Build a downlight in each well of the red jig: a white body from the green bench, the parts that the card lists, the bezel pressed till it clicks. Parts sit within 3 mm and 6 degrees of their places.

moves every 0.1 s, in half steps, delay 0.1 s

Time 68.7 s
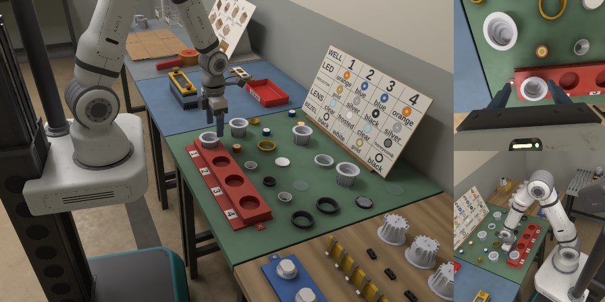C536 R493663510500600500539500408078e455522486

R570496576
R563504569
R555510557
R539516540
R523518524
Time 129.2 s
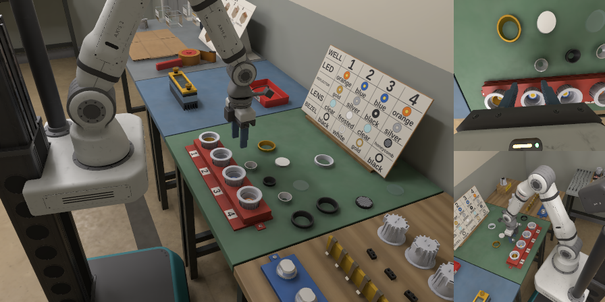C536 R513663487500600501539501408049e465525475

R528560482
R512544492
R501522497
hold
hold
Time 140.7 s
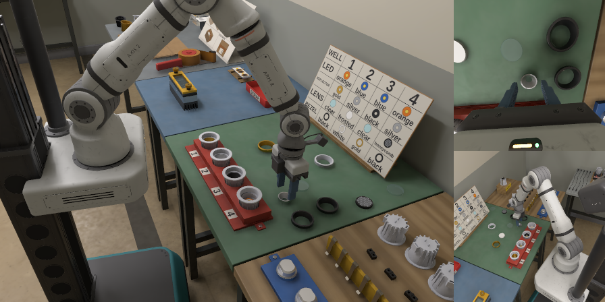C536 R542676446500600500539500408049e487542453

R500524500500500500484
R500514500
R500506500
hold
hold
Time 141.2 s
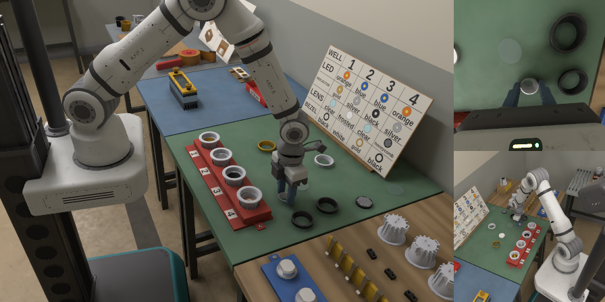C536 R543681447500600500539500408038e490545453

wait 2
R497484499
R495464497
R485438494
R471422489
R447422480
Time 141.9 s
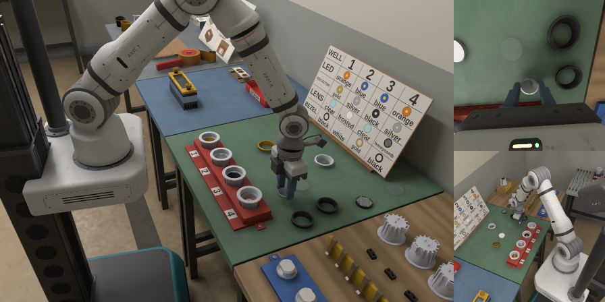C536 R541674446500600500540500408038e486540453

R425436471
R412462464
R409488463
R427512470
R449526479
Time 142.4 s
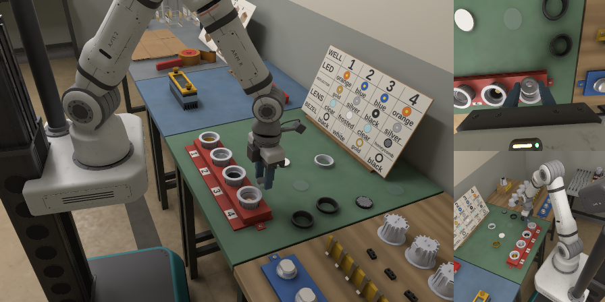C536 R523661439500600501539500408038e469527450

R475530489
R491528497
R500516500
hold
R500500500
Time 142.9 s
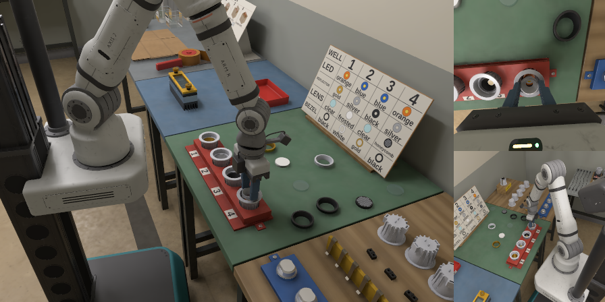C536 R516667436500600500539500408038e470528448

hold
R500500500500500500510
R500500500500500500506
hold
hold
hold
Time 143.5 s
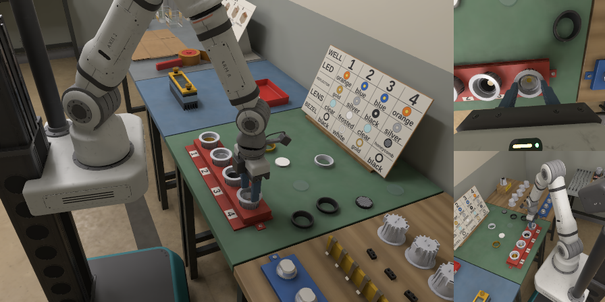C536 R516667436500600500540500408046e470528448

hold
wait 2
R513488502500500500510
R532478506501500497500
R561474511502500493500
R585480516504500488500
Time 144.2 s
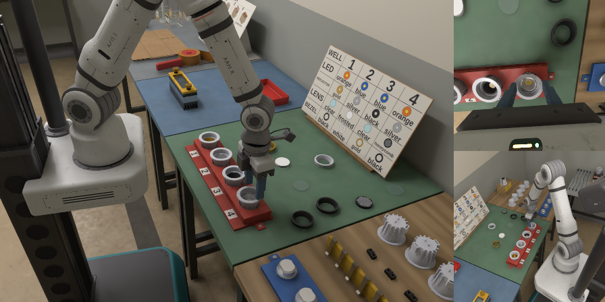C536 R520665437501600501539500408054e470528449

R608486519506500485500
R615492520508500485500
R617496522506500485500
R617500522506500485500
R617502522506500485500
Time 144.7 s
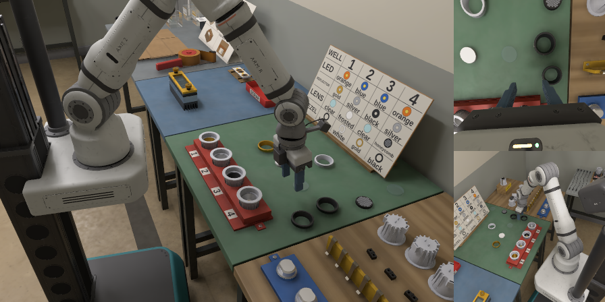C536 R548662442513599505539500408054e478534450

R616504520508500485500
R616506520507500483500
R616508520507500483500
R617510522506500485500
R616512520506500485500
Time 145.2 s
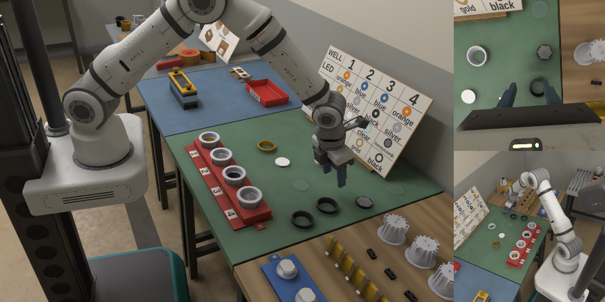C536 R577664447525596511539500408054e491546451

R616514520507500483500
R615516520507500483500
R615518520505500484500
R614522519506500485500
R607526517508500485500
